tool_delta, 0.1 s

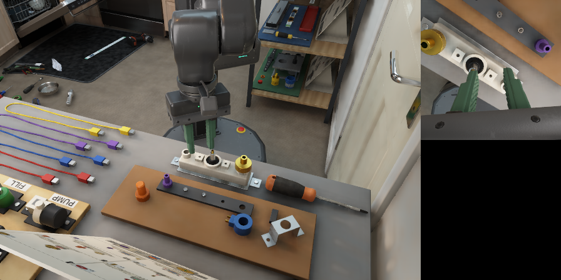R -22 435 466, 2 100 -7, -94 0 -33, 30. Camera 527, 0 67 74, 100 0 0

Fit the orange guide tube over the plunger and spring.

R510544498499515507501
